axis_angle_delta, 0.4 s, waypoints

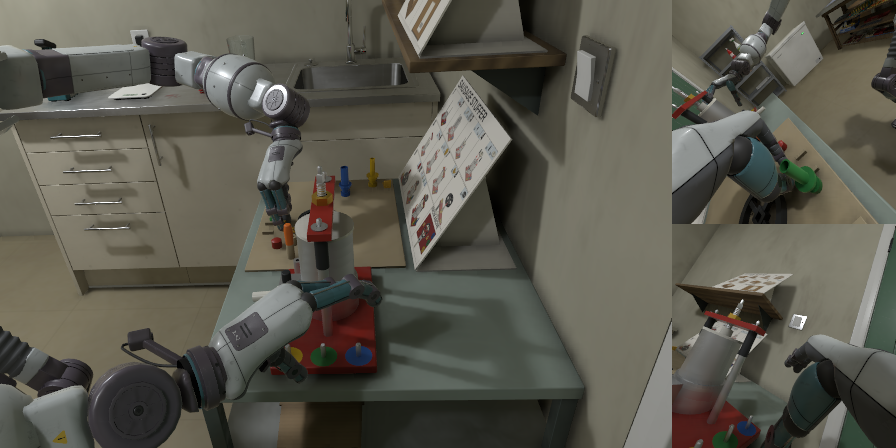R 822 -255 974, 54 51 -67, 63 28 72, 119, tips 21 -14 152, 30 130 154, 6 130 154. L 692 205 884, 12 -11 -99, 14 99 -9, 4, tips 21 -41 153, 24 -74 155, 8 -56 79. Base. Camera 875 -734 1419, -6 86 -51, 100 4 -6

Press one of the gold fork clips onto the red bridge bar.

right position: 0.0 0.0 0.0; thumb: 0.0 0.0 0.0; index: 0.0 0.0 0.0; middle: 0.0 0.0 0.0
left position: 0.0 0.0 0.0; gripper: 0.0; thumb: 0.1 -1.0 -0.3; index: 0.2 1.1 -0.3; middle: 0.0 0.0 0.0
base: 0.0 0.0 0.0
